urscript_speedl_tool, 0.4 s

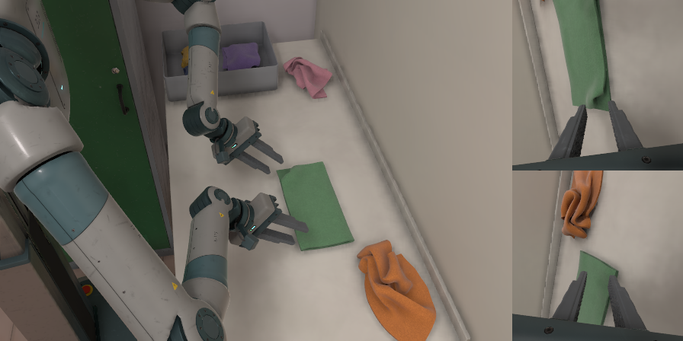R 81 956 685, 71 67 23, -64 74 -20, 37. L 30 962 920, 66 74 13, -72 67 -15, 37. Base. Camera 1029, -1 73 68, 100 1 0

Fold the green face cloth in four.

speedl(in_tool([0.013, -0.060, -0.060, -0.25, 0.00, 0.01]), a=5) # right
rq_move(171) # right
speedl(in_tool([0.015, -0.026, -0.047, -0.08, -0.05, -0.06]), a=5) # left
rq_move(180) # left
set_base([0.000, 0.000, 0.000])
